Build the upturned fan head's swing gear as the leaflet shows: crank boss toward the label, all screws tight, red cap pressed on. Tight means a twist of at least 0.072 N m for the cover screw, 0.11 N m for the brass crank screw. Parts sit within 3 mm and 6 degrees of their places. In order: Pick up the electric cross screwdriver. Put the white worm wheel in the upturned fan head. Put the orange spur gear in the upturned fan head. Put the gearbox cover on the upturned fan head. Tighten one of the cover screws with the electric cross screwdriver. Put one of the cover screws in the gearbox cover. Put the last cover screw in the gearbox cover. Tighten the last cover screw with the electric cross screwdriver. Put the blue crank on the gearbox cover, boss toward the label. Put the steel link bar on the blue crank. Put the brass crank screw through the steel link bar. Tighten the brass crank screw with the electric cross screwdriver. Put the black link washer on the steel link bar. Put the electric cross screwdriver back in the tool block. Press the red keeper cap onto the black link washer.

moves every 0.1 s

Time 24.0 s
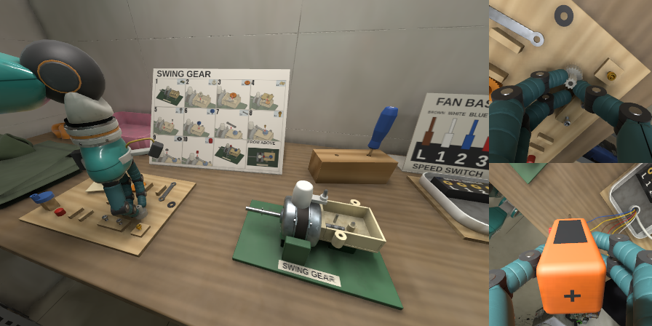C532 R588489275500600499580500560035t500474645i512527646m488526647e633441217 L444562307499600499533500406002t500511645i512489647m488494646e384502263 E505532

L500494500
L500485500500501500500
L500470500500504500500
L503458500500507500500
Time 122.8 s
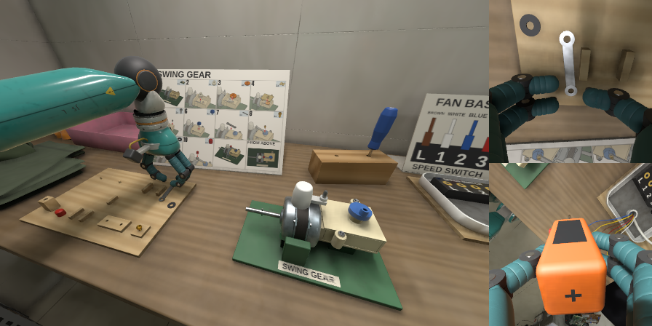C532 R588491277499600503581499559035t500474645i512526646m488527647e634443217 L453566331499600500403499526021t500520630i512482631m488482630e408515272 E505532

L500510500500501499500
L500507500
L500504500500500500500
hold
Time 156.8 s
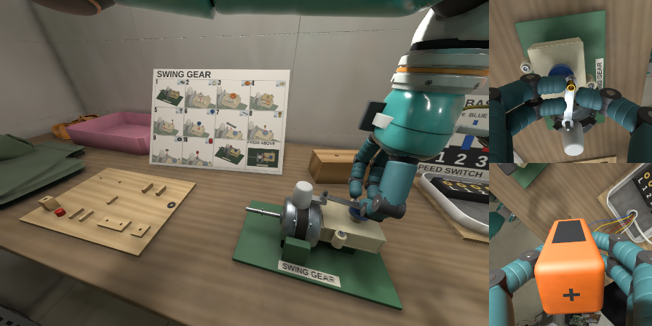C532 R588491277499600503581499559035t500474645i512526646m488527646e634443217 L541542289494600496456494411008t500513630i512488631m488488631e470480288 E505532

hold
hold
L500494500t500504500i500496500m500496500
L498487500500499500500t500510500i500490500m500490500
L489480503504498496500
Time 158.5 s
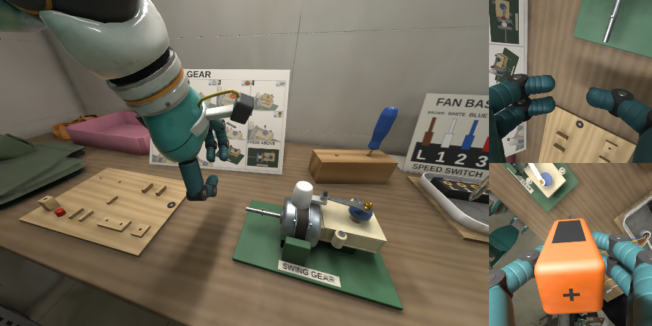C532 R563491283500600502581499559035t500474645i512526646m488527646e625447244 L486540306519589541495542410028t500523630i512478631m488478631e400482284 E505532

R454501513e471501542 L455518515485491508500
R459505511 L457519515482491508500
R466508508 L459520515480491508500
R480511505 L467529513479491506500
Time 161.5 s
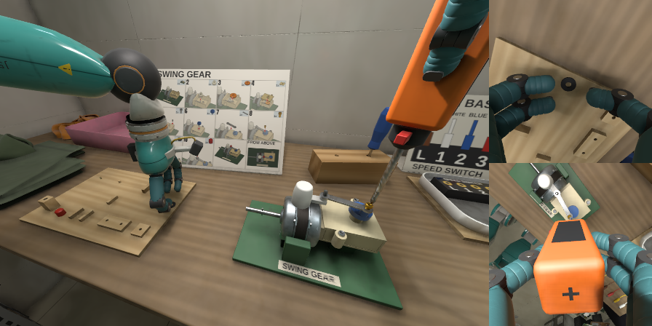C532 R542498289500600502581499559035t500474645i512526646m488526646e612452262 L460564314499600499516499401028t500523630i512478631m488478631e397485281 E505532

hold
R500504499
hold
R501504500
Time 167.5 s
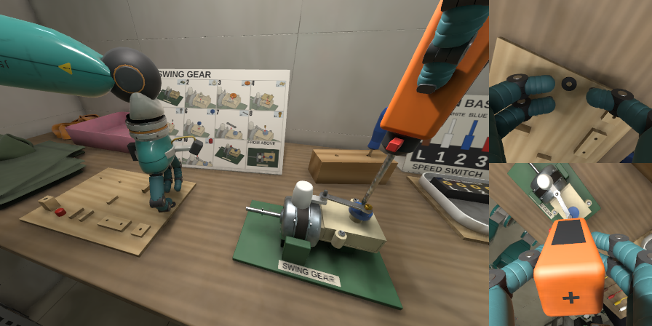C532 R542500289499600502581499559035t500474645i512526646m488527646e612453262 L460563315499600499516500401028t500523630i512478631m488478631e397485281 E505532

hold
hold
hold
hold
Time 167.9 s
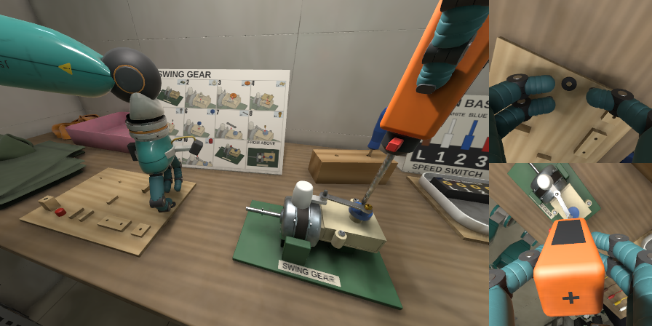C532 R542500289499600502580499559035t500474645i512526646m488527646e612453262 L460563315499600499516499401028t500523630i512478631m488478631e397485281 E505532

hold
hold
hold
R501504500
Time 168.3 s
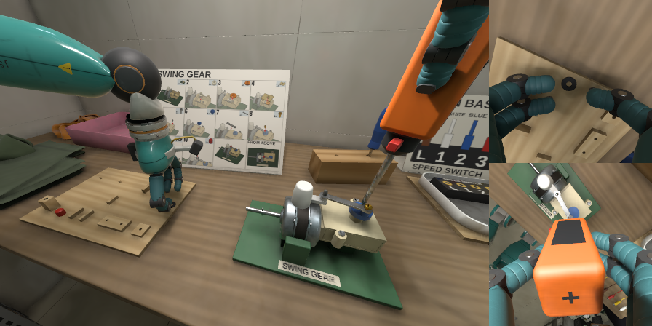C532 R542500289499600502580499559035t500474645i512526646m488527646e612453262 L460563315499600499516499401028t500523630i512478631m488478631e397485281 E505532

hold
hold
R500505500
hold
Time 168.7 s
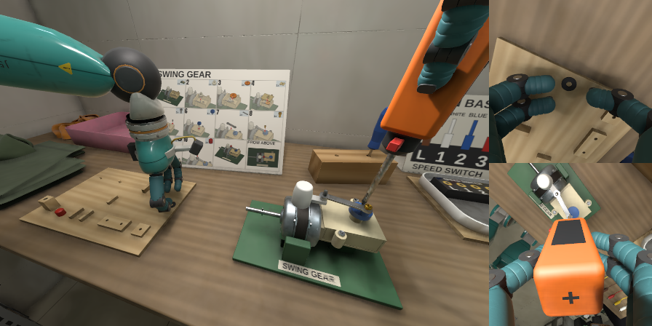C532 R542500289499600502581499559035t500474645i512526646m488527646e612453262 L460563315499600499516500401028t500523630i512478631m488478631e397485281 E505532

hold
hold
hold
hold
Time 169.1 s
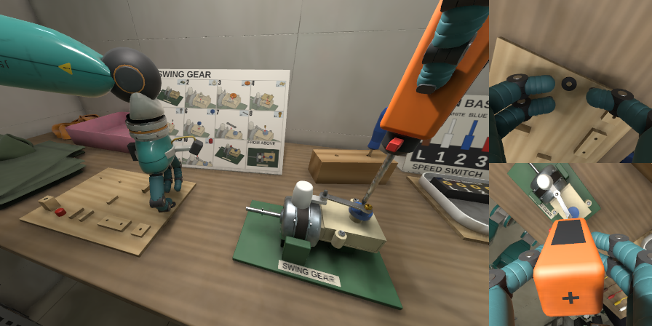C532 R542500289499600502581499559035t500474645i512526646m488527646e612453262 L460563315499600499516500401028t500523630i512478631m488478631e397485281 E505532

R501504500
hold
hold
R500505500
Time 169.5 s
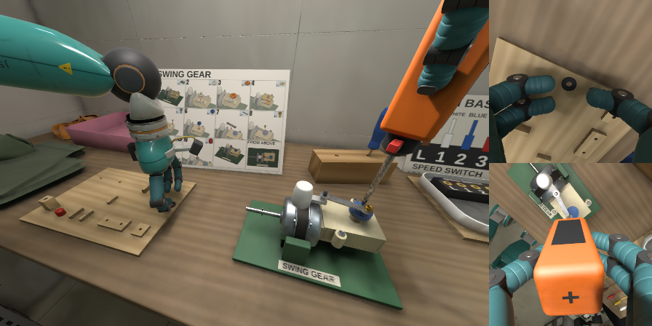C532 R543501289499600502581499559035t500474645i512526646m488527646e613453262 L460564315499600499516499401028t500523630i512478631m488478631e397485281 E505532

Rt500530487i500476492
R499500500
R499502499
R500505500
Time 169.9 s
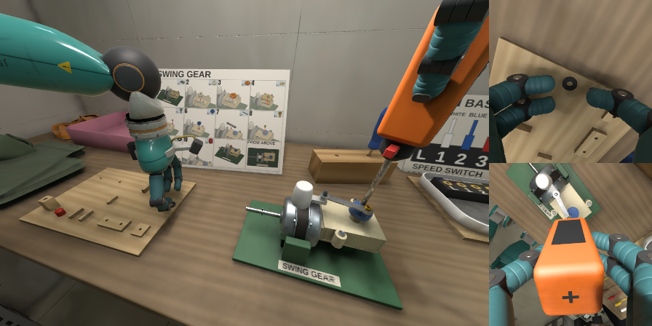C532 R542502289499600502581499559035t500474645i512526646m488527646e612454262 L460563315499600499516500401028t500523630i512478631m488478631e397485281 E505532

R500505500
R500505500
R500506499
hold
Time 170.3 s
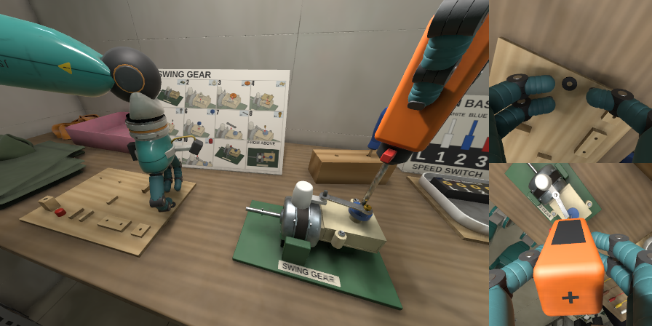C532 R542504289499600503581499559035t500474645i512526646m488527646e613455262 L460563315499600499516500401028t500523630i512478631m488478631e397485281 E505532

R501506500
R501506500
hold
hold
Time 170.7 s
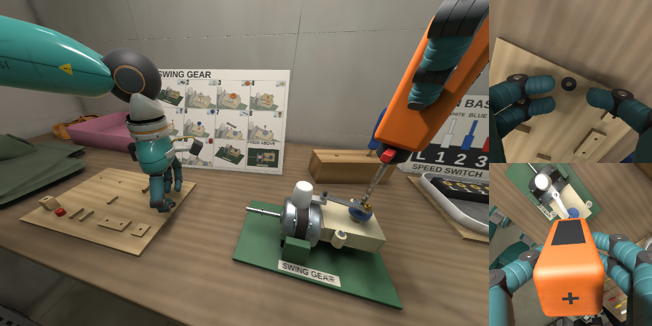C532 R542504289499600503581499559035t500474645i512526646m488527646e613455262 L460564315499600499516499401028t500523630i512478631m488478631e397485281 E505532

hold
R500505500499498500500
R500504500499497500500
R501502499499498500500
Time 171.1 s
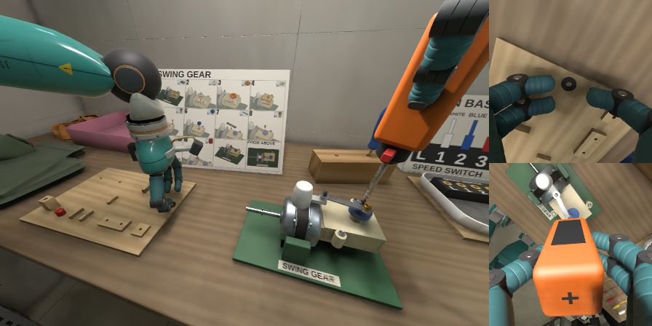C532 R542504289499600503579499561035t500474645i512526646m488527646e613455262 L460564315499600499516499401028t500523630i512478631m488478631e397485281 E505532

R501500499
R500498500
R500497500
R500497500
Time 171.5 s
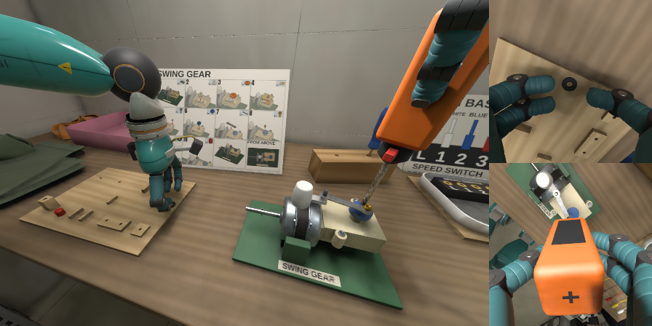C532 R543503289499600502579499562035t500474645i512526646m488527646e612454262 L460563315499600499516500401028t500523630i512478631m488478631e397485281 E505532

hold
hold
hold
hold
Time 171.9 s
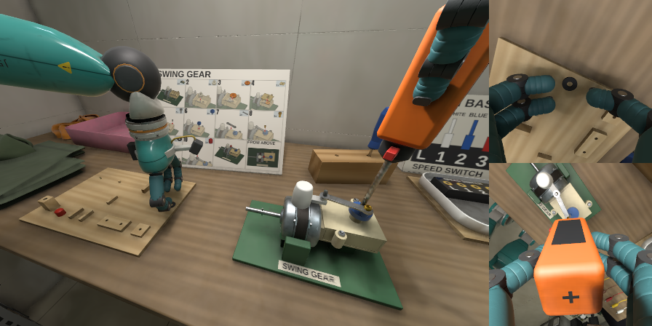C532 R543503289499600502579499562035t500474645i512526646m488527646e613454262 L460563315499600499516500401028t500523630i512478631m488478631e397485281 E505532

hold
hold
hold
hold
hold
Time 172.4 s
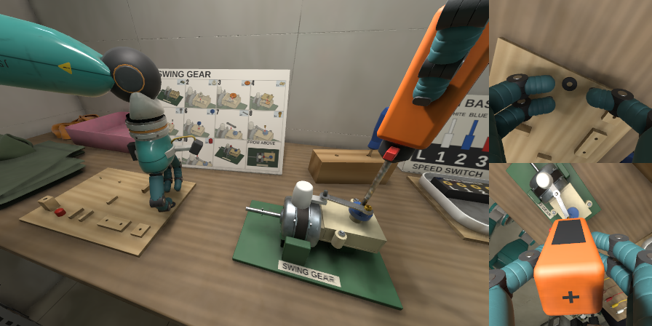C532 R543503289499600502579499562035t500474645i512526646m488527646e613454262 L460563315499600499516500401028t500523630i512478631m488478631e397485281 E505532

hold
hold
hold
hold
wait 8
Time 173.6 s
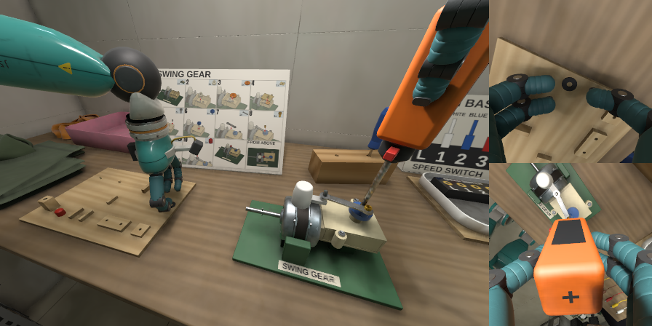C532 R543503289499600502579499562035t500474645i512526646m488527646e613454262 L460563315499600499516499401028t500523630i512478631m488478631e397485281 E505532

hold
hold
hold
hold
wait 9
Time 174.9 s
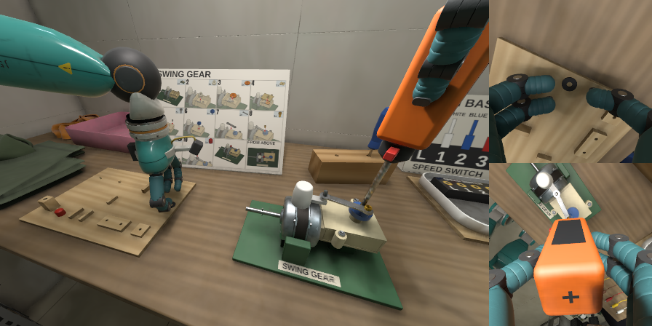C532 R543503289499600502579499562035t500474645i512526646m488527646e613454262 L460563315499600499516499401028t500523630i512478631m488478631e397485281 E505532

hold
hold
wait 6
R500497500
R500494501
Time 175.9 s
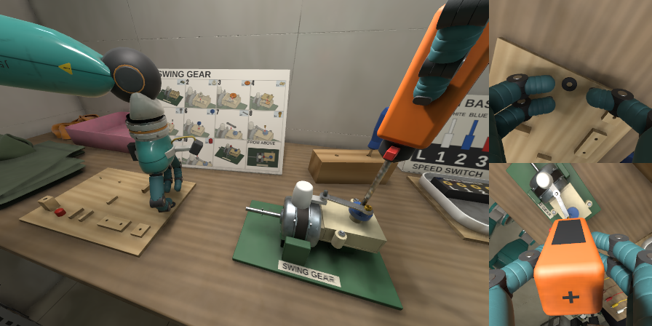C532 R543502289499600502579499562035t500474645i512526646m488527646e613454262 L460563315499600499516499401028t500523630i512478631m488478631e397485281 E505532

R500490501
R500487500
R500486499499500500500
R501488499498500500500
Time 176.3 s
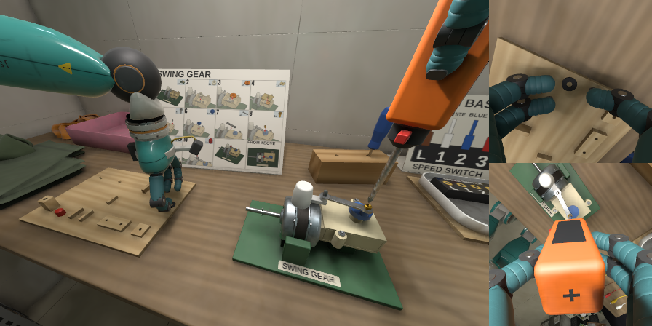C532 R543497289499600501579500562035t500474645i512526646m488527646e612452262 L460563315499600499516499401028t500523630i512478631m488478631e397485281 E505532

R501492498498500499500
R500496498498500499500
hold
hold
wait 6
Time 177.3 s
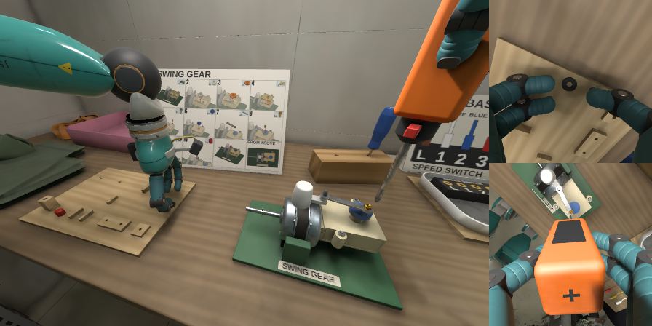C532 R543496288500600499579501562035t500474645i512526646m488527646e611451262 L460563315499600499516499401028t500523630i512478631m488478631e397485281 E505532

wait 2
R500500500
R500501500501500500500
R500502500501500501500
R500502500501500501500
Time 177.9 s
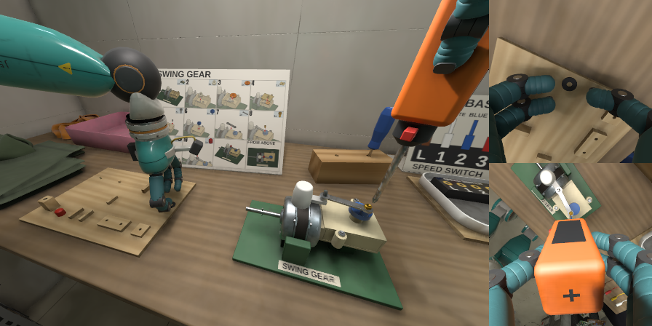C532 R543497288499600500579501562035t500474645i512526646m488527646e612452262 L460563315499600499516499401028t500523630i512478631m488478631e397485281 E505532

R500502500
R500502500501500500500
R500502500
R500501500
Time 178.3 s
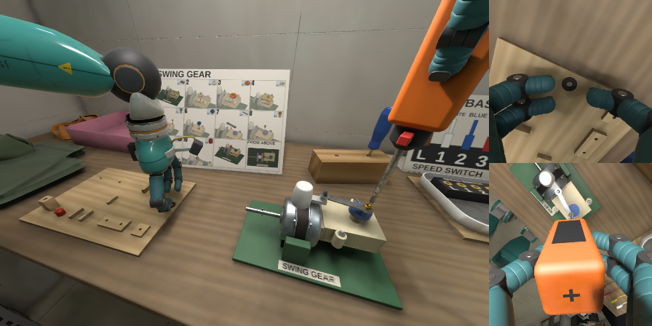C532 R543498289499600501579500562035t500474645i512526646m488527646e612452262 L460563315499600499516499401028t500523630i512478631m488478631e397485281 E505532

hold
hold
hold
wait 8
R499499501
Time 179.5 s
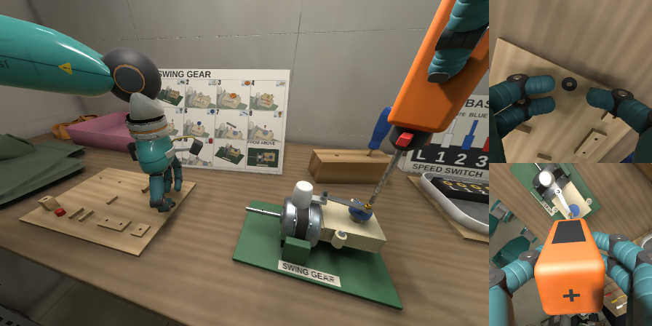C532 R543498289499600501579500562035t500474645i512526646m488527646e612452262 L460563315499600499516499401028t500523630i512478631m488478631e397485281 E505532

R499500501
R500501500
R500501500
hold
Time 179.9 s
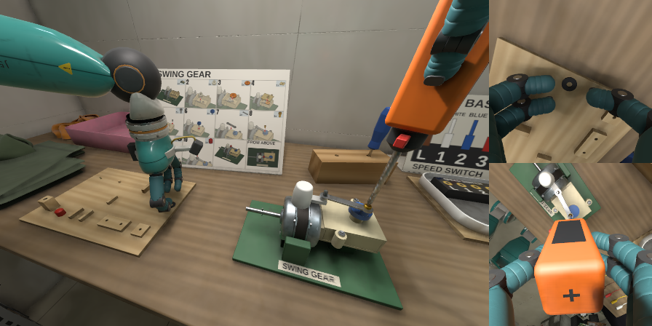C532 R543499289499600501579500562035t500474645i512526646m488527646e612453262 L460563315499600499516499401028t500523630i512478631m488478631e397485281 E505532

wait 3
R500500499
R500501499
R500501500
hold
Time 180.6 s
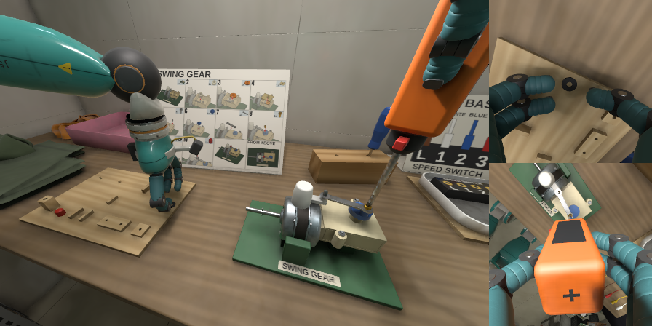C532 R543499289499600501579500562035t500474645i512526646m488527646e612453262 L460563315499600499516499401028t500523630i512478631m488478631e397485281 E505532

hold
hold
hold
R500502500
R500503500
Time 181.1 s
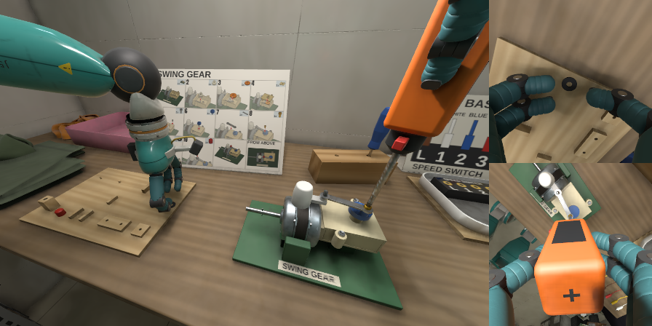C532 R543500289499600501579500562035t500474645i512526646m488527646e612453262 L460563315499600499516499401028t500523630i512478631m488478631e397485281 E505532

R500504499
hold
R500505500
hold
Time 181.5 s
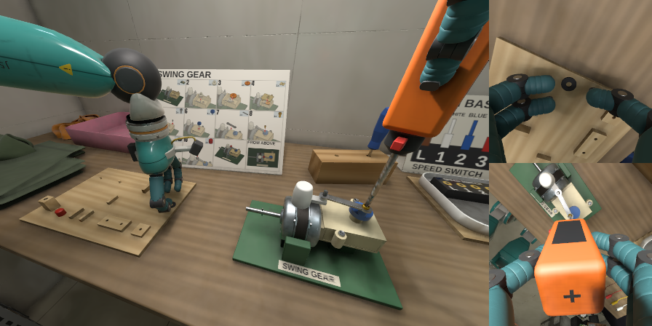C532 R542500289499600501579500562035t500474645i512526646m488527646e612453262 L460564315499600499516499401028t500523630i512478631m488478631e397485281 E505532

hold
hold
hold
R500504500
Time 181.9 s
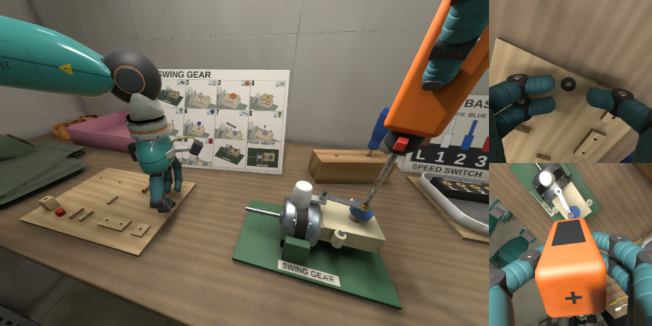C532 R544501290499600501577500564035t500474644i512526646m488528646e614454264 L461564316499600499516499401028t500523630i512478631m488478631e398486282 E505532

hold
hold
hold
hold
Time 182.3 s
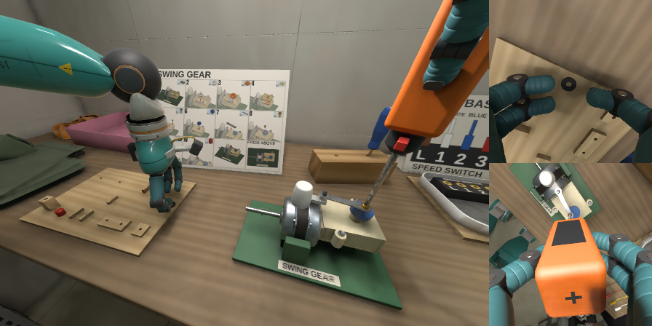C532 R543500289499600501577500563035t500474644i512526646m488528646e612453262 L460564315499600499516499401028t500523630i512478631m488478631e397485281 E505532

hold
hold
hold
hold
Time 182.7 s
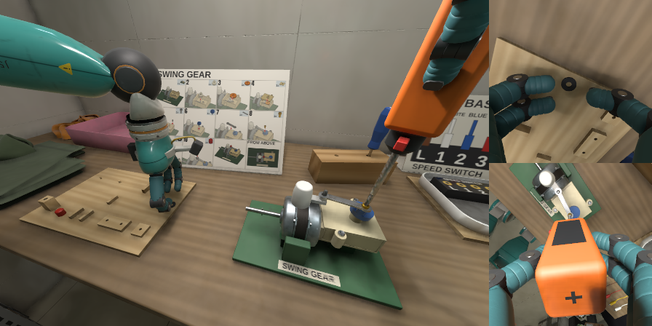C532 R543500289499600501578500563035t500474644i512526646m488528646e612453262 L460563315499600499516499401028t500523630i512478631m488478631e397485281 E505532

R500504501500484500500
R500503501500465500500
R500503501499457500500
R500503501499456500500
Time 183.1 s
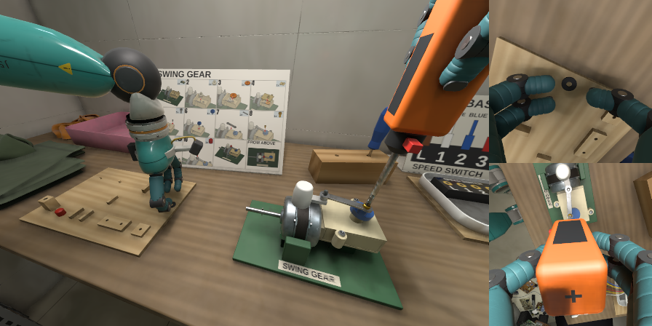C532 R543500289498600500538500592035t500474644i512527646m488527646e612455262 L460563315499600499516499401028t500523630i512478631m488478631e397485281 E505532

R500502500500456500500
R500501500500459500500
R500500500500477500500
R500499500500497500500
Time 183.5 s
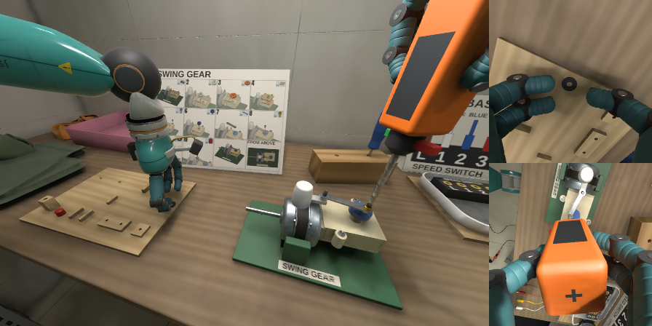C532 R542500289498600500495500600035t500474645i512527646m488527646e612457263 L460563315499600499516499401028t500523630i512478631m488478631e397485281 E505532

R500495500
R500492500500502500500
R500493500
R500497500
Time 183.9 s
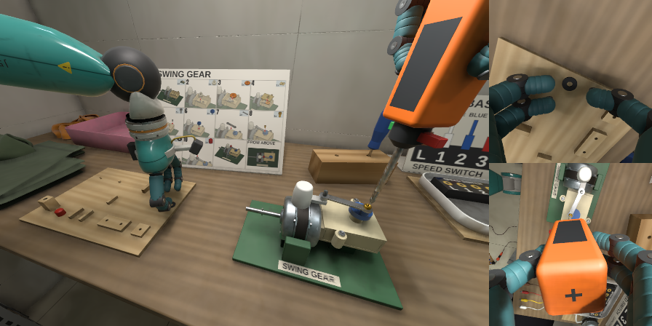C532 R543498289498600500498500600035t500474645i512527646m488527646e612456263 L460563315499600499516500401028t500523630i512478631m488478631e397485281 E505532

hold
hold
hold
hold
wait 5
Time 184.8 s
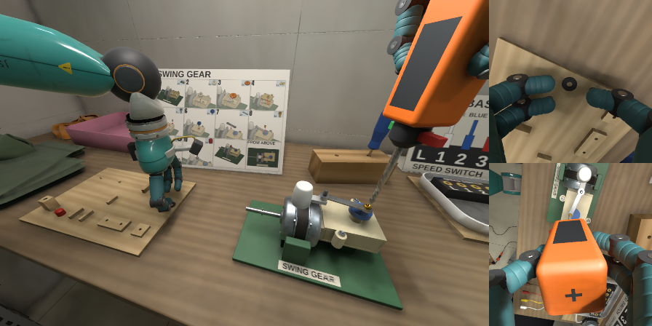C532 R543498289498600500498500600035t500474645i512527646m488527646e612456263 L460563315499600499516499401028t500523630i512478631m488478631e397485281 E505532

hold
hold
hold
R500499500
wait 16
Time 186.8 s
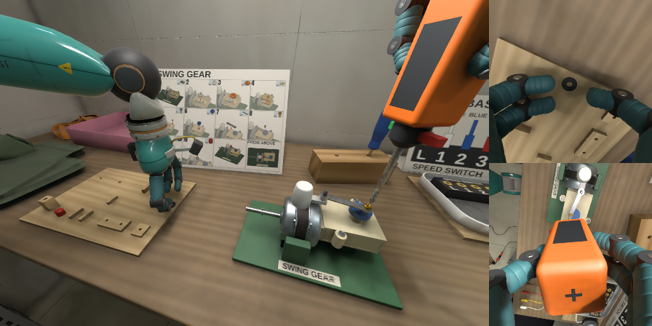C532 R543498289498600500498500600035t500474645i512527646m488527646e612456263 L460563315499600499516499401028t500523630i512478631m488478631e397485281 E505532

hold
hold
hold
hold
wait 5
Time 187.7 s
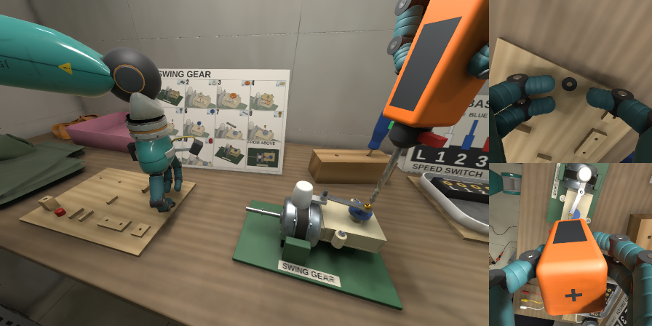C532 R543498289498600500498500600035t500474645i512527646m488527646e612456263 L460563315499600499516499401028t500523630i512478631m488478631e397485281 E505532

hold
hold
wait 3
R500492500 L500503500
R501484501e499489499 L501507501
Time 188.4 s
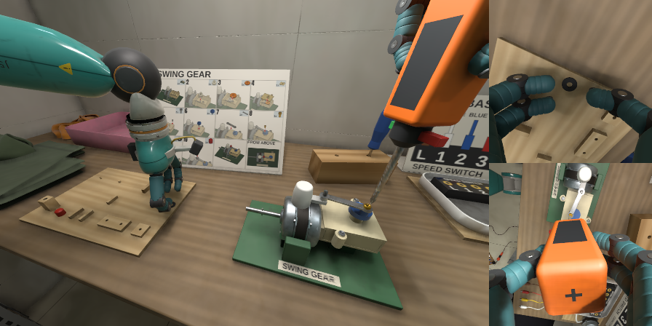C532 R543497289498600500498500600035t500474645i512527646m488527646e611456263 L460564315499600499516499401028t500523630i512478631m488478631e397485281 E505532

R503477508e498482498 L501510501
R506477517500501500500e497478498 L500511500
R511485532e496486501 L500509500
R515495545501501500500e494498505 L500507500
